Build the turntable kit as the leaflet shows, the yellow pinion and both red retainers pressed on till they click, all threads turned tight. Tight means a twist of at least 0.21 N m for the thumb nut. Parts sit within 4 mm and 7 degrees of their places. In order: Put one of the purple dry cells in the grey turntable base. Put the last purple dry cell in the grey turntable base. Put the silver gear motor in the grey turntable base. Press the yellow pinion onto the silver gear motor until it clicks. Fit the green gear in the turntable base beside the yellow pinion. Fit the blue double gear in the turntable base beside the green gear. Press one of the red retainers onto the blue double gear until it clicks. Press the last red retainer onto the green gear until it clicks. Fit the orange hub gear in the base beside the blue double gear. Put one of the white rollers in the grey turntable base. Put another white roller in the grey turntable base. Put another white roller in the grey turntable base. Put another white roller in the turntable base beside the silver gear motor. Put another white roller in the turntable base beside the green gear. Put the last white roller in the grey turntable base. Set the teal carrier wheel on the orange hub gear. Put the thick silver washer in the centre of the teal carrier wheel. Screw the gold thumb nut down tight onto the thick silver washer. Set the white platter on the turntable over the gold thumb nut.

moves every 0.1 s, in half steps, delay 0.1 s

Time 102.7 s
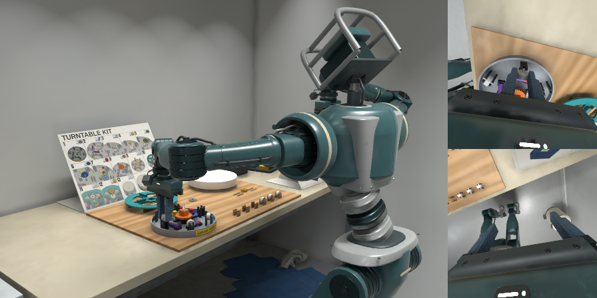C512 R596572662500600500574500568110e667543670 L452622562500600499423500564022e476558491

L500516500
L500510500
L500506500
L500502500499500498510
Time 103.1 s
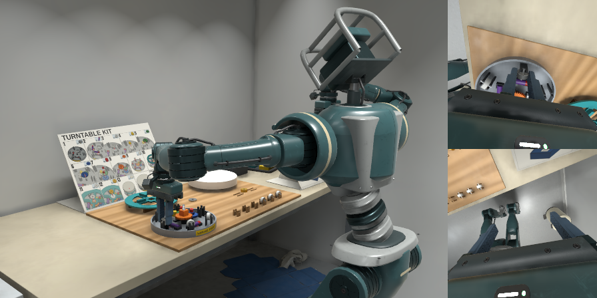C512 R596572662500600500574500568110e667543670 L452625562500600499423500564022e475559491

L500500500499500498507
hold
L500500500
L500496500
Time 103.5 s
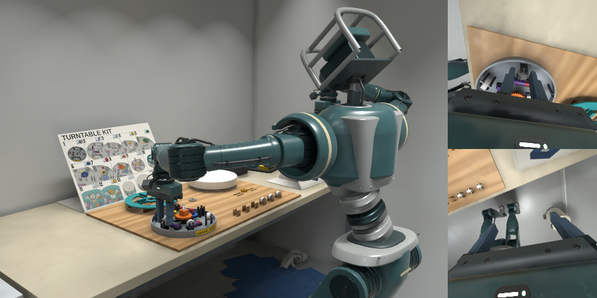C512 R596572662500600500574500568110e667543670 L452625562501600499423501564029e475559492

L500476500
L506452504500504500506
L532442525500520500500
L561444549500536500500
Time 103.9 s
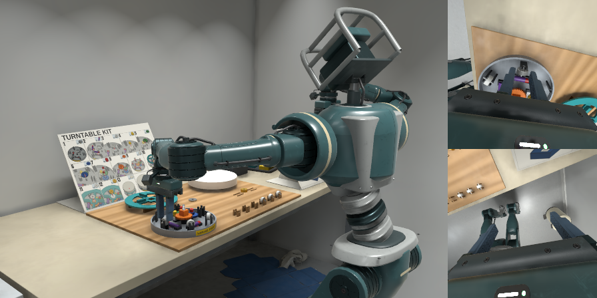C512 R596572662500600500574500568110e667543670 L453620562501600499424501565032e475558491

L581454566500546500500e482484546
L590466573500548500500e477482564
L594480574500550500500e477486577
L595488576499552498500e479488583
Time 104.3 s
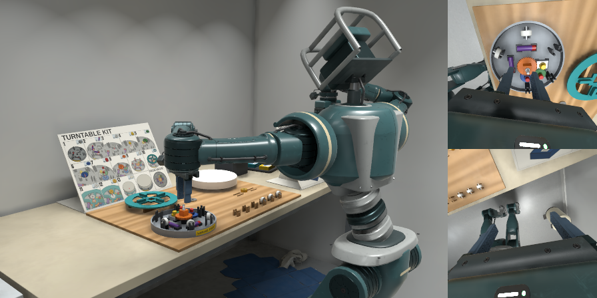C512 R596571662500600500574500568110e667543670 L468610575500600499448500585035e471555501

L595492578499552498500
L597496577500550500500
L597500577502550499500
L595506578501550497500
